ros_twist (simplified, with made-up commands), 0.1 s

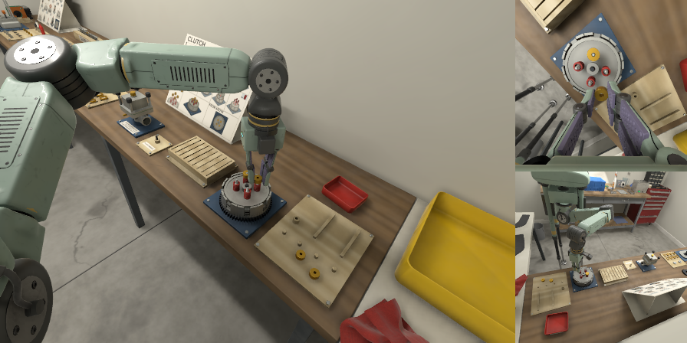R 693 75 140, 1 0 -100, 89 -46 1, 20. Base. Camera 378 -246 547, 52 54 -66, 76 -64 8

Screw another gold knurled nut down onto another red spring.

twist: {linear: {x: -0.037, y: 0.029, z: -0.059}, angular: {x: 0.03, y: 0.05, z: 0.47}}
gripper: {position: 0.013}
cmd_vel: {linear: {x: 0.000, y: 0.000}, angular: {z: 0.00}}
